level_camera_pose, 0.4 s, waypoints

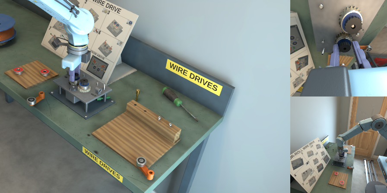R -159 618 947, -2 100 -1, -26 -1 -96, 32. Base. Camera 707, 8 59 81, 99 -14 0
R460655487498600499474499404032 B500500500

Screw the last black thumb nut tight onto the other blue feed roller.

R457654486498600499561501421032
